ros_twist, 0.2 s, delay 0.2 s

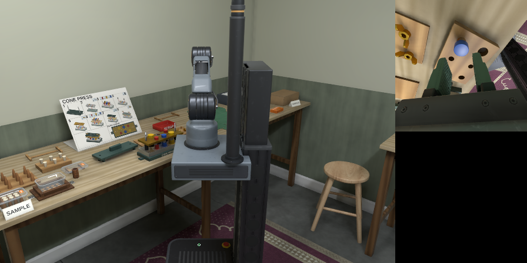R 65 -520 102, 1 1 -100, -97 26 0, 36. Base. Camera 59 1339 733, 1 -93 -35, -100 -1 -1

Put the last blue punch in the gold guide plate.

twist: {linear: {x: 0.000, y: 0.000, z: 0.000}, angular: {x: 0.00, y: 0.00, z: 0.00}}
gripper: {position: 0.036}
cmd_vel: {linear: {x: 0.000, y: 0.000}, angular: {z: 0.00}}
